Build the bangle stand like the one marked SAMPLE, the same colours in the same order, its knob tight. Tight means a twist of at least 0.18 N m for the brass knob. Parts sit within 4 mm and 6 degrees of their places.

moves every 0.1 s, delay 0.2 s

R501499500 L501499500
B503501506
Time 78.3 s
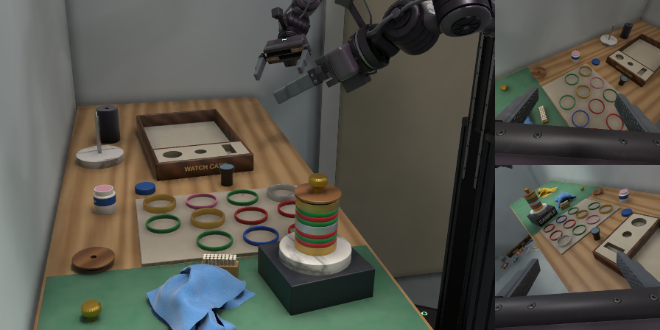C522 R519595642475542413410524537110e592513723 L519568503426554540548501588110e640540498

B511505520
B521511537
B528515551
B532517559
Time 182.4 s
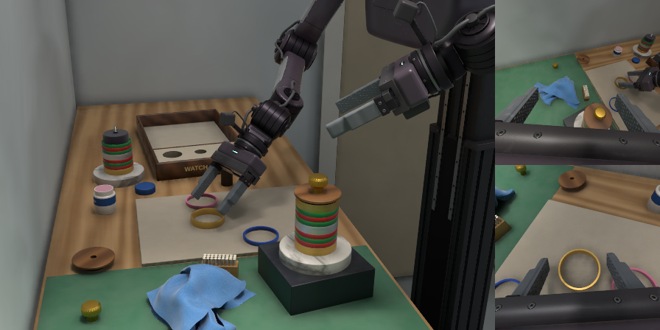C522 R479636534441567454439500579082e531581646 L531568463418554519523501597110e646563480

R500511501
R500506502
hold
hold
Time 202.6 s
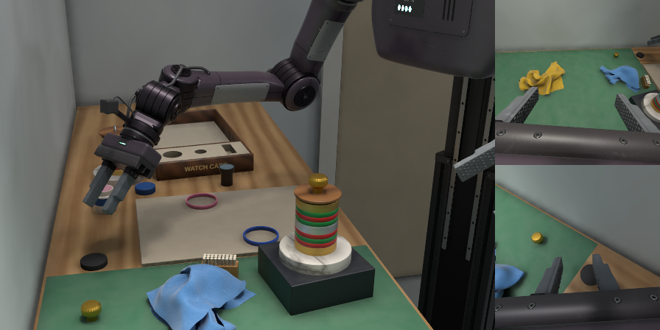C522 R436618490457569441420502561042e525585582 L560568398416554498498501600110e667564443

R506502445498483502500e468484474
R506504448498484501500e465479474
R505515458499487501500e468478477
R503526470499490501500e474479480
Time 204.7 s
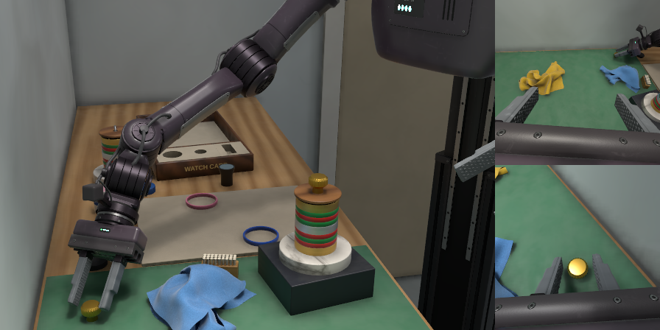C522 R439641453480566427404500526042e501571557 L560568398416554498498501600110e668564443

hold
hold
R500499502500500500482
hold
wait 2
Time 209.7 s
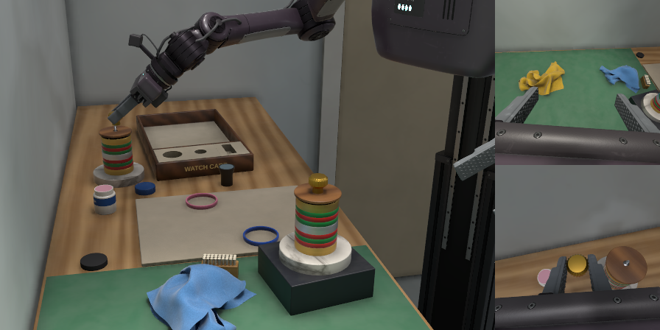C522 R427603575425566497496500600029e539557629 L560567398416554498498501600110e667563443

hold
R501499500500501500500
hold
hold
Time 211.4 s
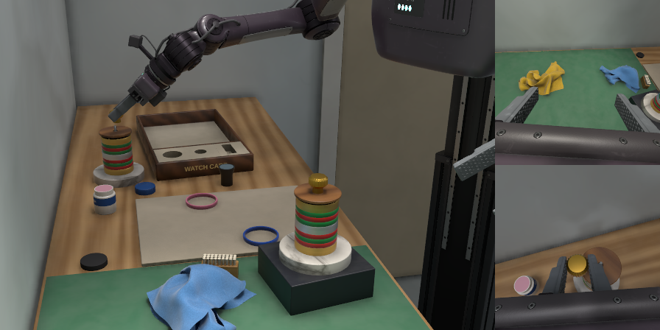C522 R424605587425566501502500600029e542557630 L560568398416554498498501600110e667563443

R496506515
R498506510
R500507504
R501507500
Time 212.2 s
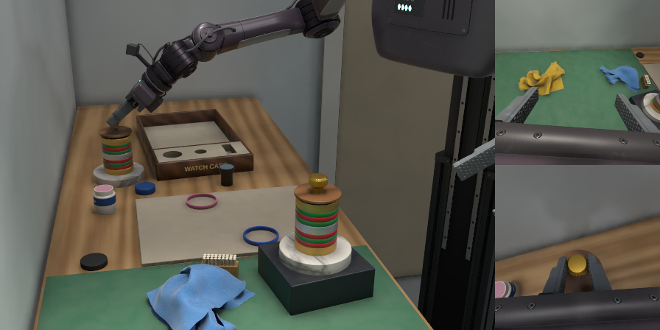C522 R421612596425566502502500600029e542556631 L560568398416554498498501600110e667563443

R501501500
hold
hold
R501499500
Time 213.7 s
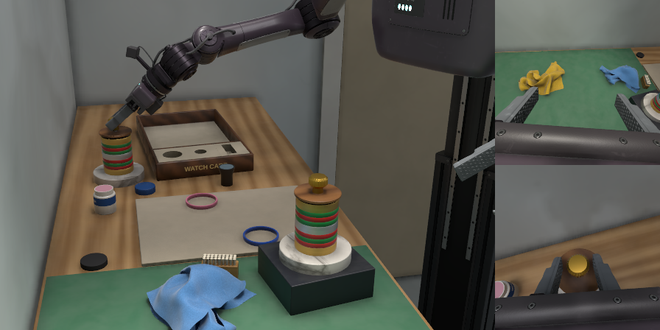C522 R421613595425566501502500600043e542556631 L560568398416554498498501600110e667563443

R502500500500499494500
R502500500499499489500
R501500500499500485500
R502499500500500484500
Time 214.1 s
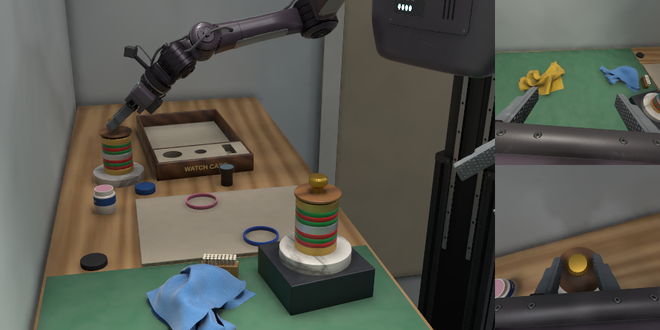C522 R421613595428570501501500600043e540556631 L560567398416554498498501600110e667563443

R503499500500500483500
R503500500500500483500
R503500500500500483500
R503500500499500482500
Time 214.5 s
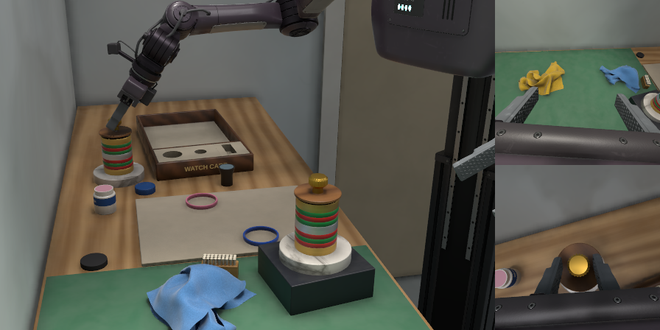C522 R421613595447585500501500600043e527554628 L560568398416554498498501600110e667563443

R503499500499500483500
R503499501500500484500e464477486
R503499501500500485500e467478484
R503498502500500488500e475484485
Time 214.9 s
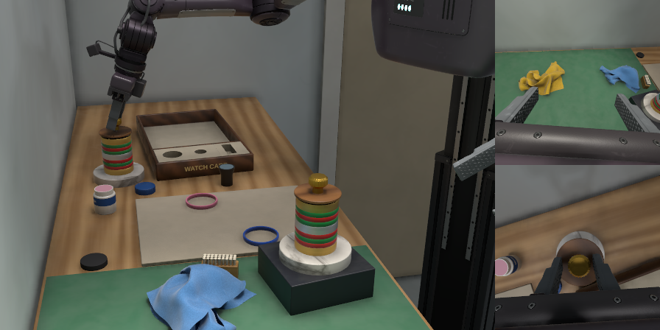C522 R422614595470595500501501600043e511546623 L560568398416554498498501600110e667563443

R502498500500500491500e481491485
R502499497499499492500e482489486
R502499498499500493500e483484488
R503499500500500494500e484483489
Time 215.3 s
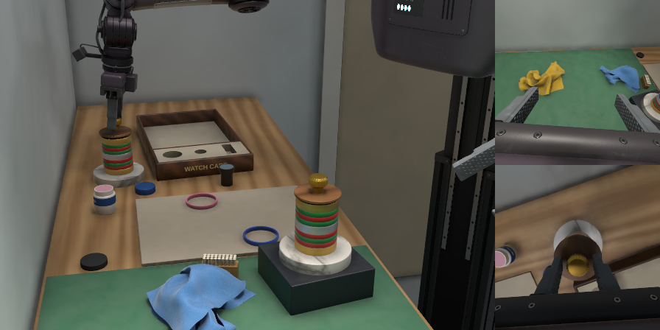C522 R422614595489599500502500600043e500539617 L560568398416554498498501600110e667563443

R502499501500500495500e486485489
R502498502500500497500e490492492
hold
hold
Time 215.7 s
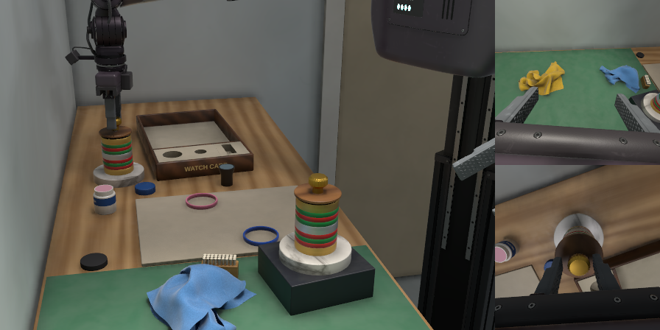C522 R423614595499600499502501600043e493532612 L560567398416554498498501600110e667563443

hold
hold
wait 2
R502499499
hold
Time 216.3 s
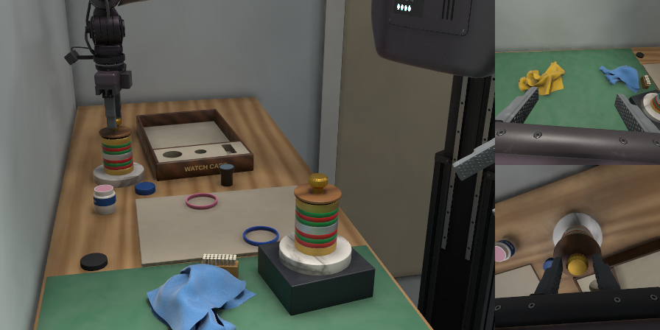C522 R423613596500600499502501600043e493531612 L560568399416554498498501600110e667563443

R502499500
hold
hold
R501499501500492500500
R501499501500483500500
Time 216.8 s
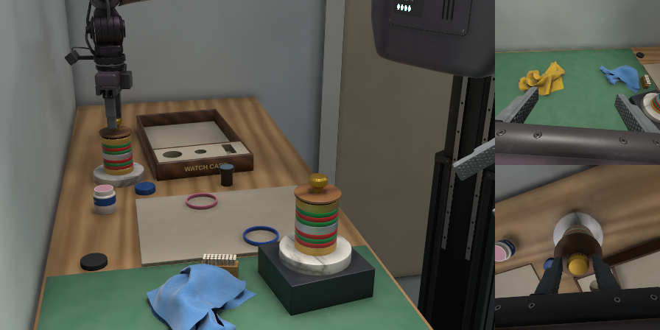C522 R423613595500600499502501600043e493531612 L560567399416554498498501600110e667563443

R501499500500471500500
R501498500500460500500
R502498500500455500500
R502499500500455501500
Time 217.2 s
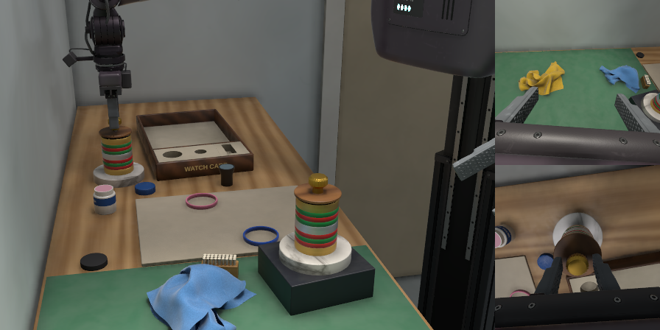C522 R423613596500600499476501597043e492531612 L560568399416554498498501600110e667563443

R502499500500455501500
R501499500500455500500
R501499500500454500500
R501499500500457500500
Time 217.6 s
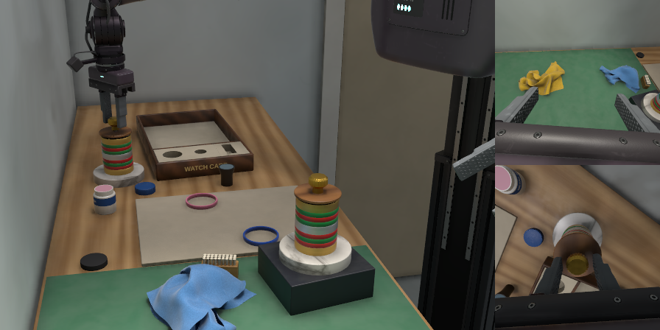C522 R423613596500600500420500560043e493529612 L560568399416554498498501600110e667563443

R502499500500474500500e498495499
hold
R501499500500499500500
R501499500500500500481
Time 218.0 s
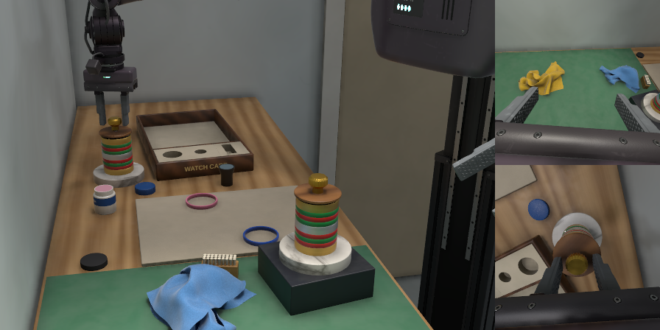C522 R423613595500600500400500506043e492528612 L560568399416554498498501600110e667563443

hold
hold
hold
hold
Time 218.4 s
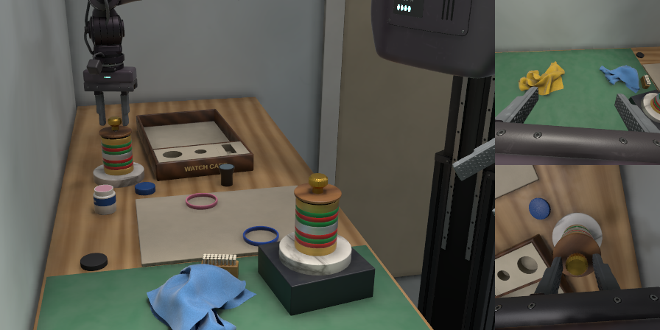C522 R423613595500600500400500505043e492528612 L560567399416554498498501600110e667564443

hold
hold
R501499500500500501493
R501499500500500501504
hold
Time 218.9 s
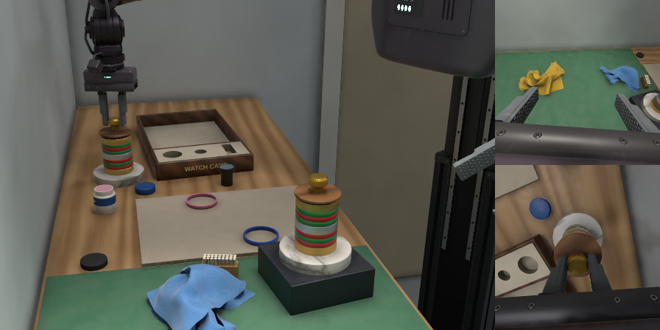C522 R423613595501600500400501505029e492528612 L560568398416554498498501600110e667563443

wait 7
R500499501
hold
hold
hold
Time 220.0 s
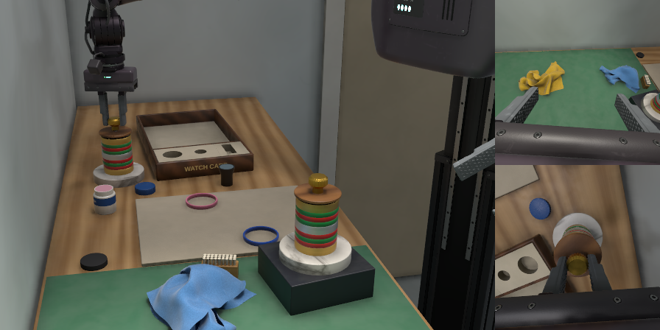C522 R423613595500600500400500505029e492528612 L560568398416554498498501600110e667563443

R500500501500508500500
R500500501500518500500
R500501501500532500500
R500501501500545500500
R501501501500551500500
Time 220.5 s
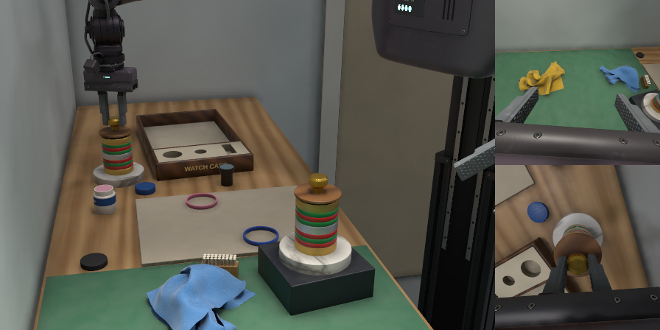C522 R423613595500600500402500518029e492528612 L560568398416554498498501600110e667563443

R501501501500552500500
R501501501500552500500
R501501501500552500500
R501501501500553500500
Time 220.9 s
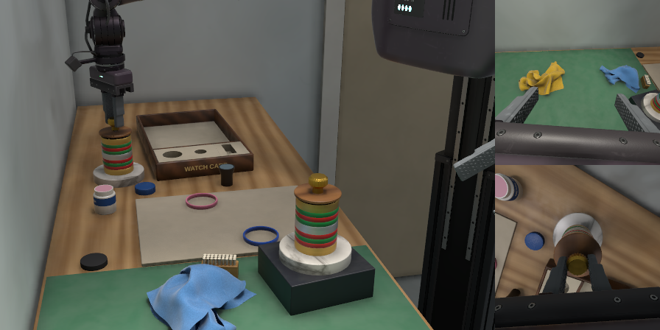C522 R423613595500600499438501579029e492529612 L560568398416554498498501600110e667563443

R501501501500553500500
R501501501500552500500
R501501501500552500500
R501501501500552500500
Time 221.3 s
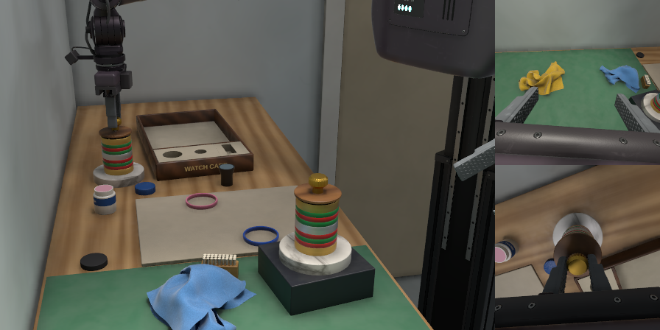C522 R423613595500600500513501599029e493530612 L560568398416554498498501600110e667563443

R501501501500552500500
R501501501500552500500
R501501501500553499500
R501501501500552500500e497501497
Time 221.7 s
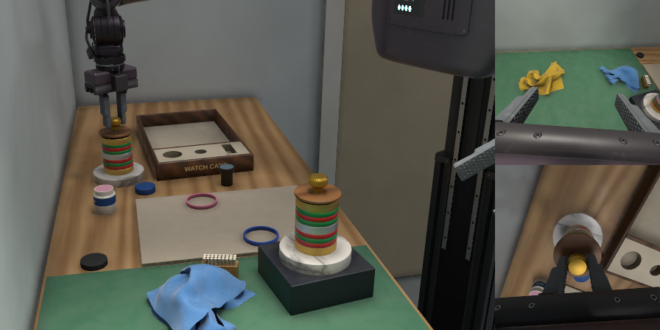C522 R423613596499600500579500561029e493531612 L560568398416554498498501600110e667563443

R501501501500552500500
R500501501500553500500
R500501501500552500500e498499498
R500501501500552500500
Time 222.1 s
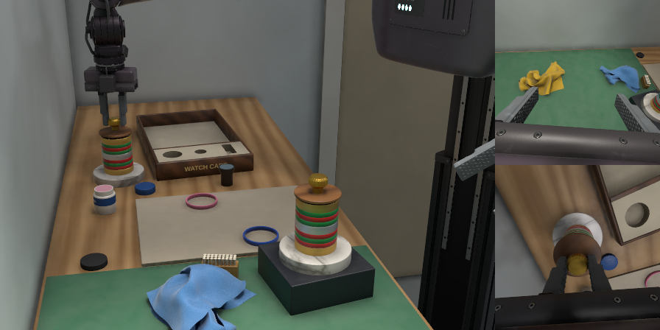C522 R423613596500600500599500486029e493532612 L560568398416554498498501600110e667563443

R500501501500552500500
R500501501500552500500
R500501501500552500500e499500498
R500501501500552500500
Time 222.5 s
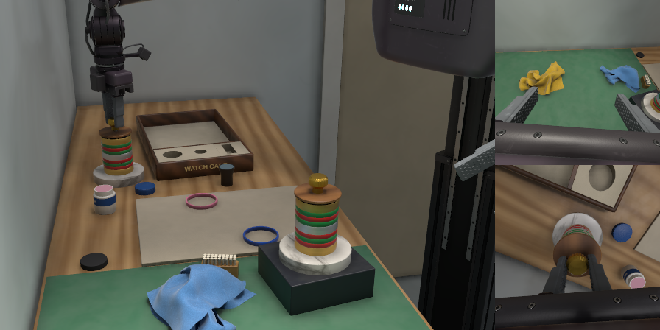C522 R423613596500600500560500420029e492532611 L560568398416554498498501600110e667563443

R500501501500552500500
R500501501500552500500e500500499
R500501501500552500500
R500501501500552500500
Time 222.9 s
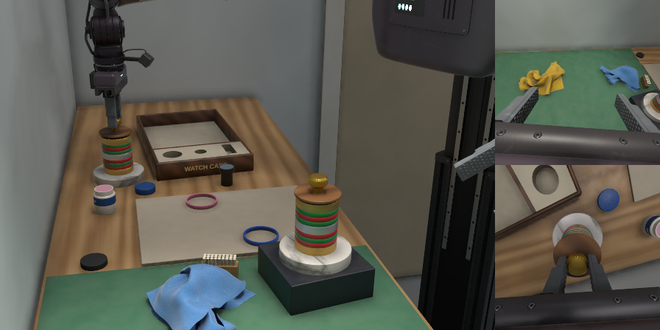C522 R423614595500600500485500401029e492532611 L560568398416554498498501600110e667563443

R500501501500548500510
R500501501500530500509e500499499
hold
R500501501500502500500
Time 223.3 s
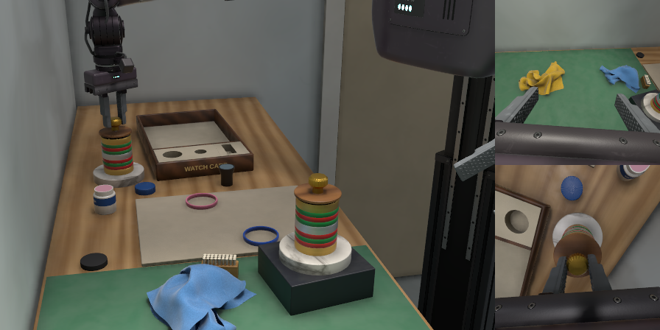C522 R423614595500600500421500439029e492532611 L560568398416554498498501600110e667563443

hold
hold
R502499500500499500500
R503498500500494501500
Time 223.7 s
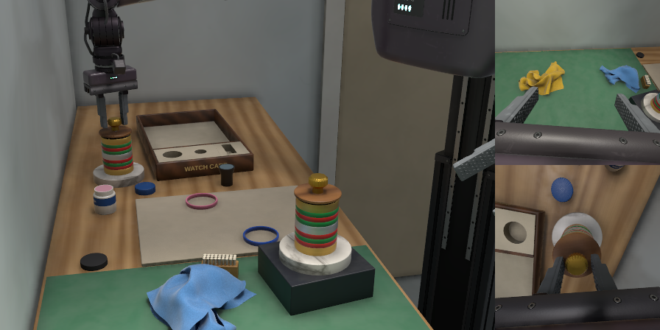C522 R422614596500600500415500447038e492532611 L560568398416554498498501600110e667563443

R503497500500487501500
R502498500500471500500
R501499500500456500500
R501499500500450500500
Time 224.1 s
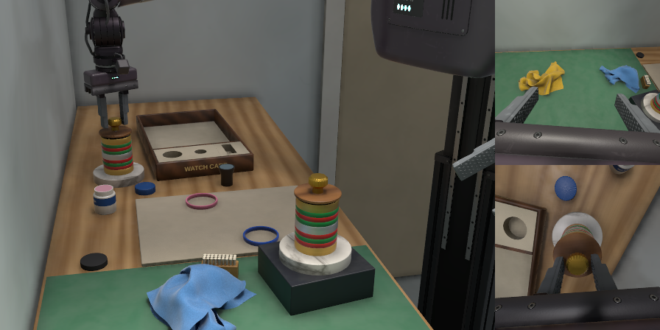C522 R423614596500600500421500439038e493531612 L560567399416554498498501600110e667563443

R501499500500449500500
R501499500500449500500
R502499500500449500500
R501498500500449501500
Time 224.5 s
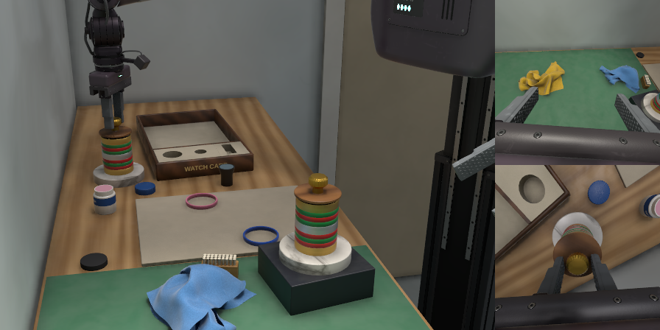C522 R423614596500600500481500402038e492530611 L560568399416554498498501600110e667563443

R501499500500449501500
R502499500500449500500
R502499500500449500500
R501499500500449500500
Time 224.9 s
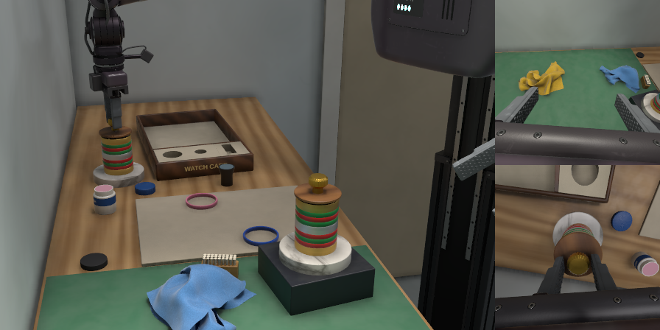C522 R422614596500600500556500417038e492529612 L560567399416554498498501600110e667563443

R502499500500449500500
R502499500500449500500
R501499500500449501500
R501499500500449501500
